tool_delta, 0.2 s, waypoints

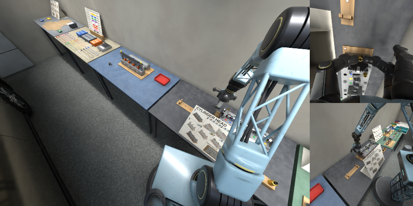R 526 767 519, 1 100 1, 60 -1 80, 9, tips 0 -19 157, 30 98 175, 0 13 160, -30 95 177. Base. Camera 938, 0 82 57, 100 0 0

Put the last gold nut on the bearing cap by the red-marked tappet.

R454481485501500486491t500505498i500500500m500492496r500500500 B500500500
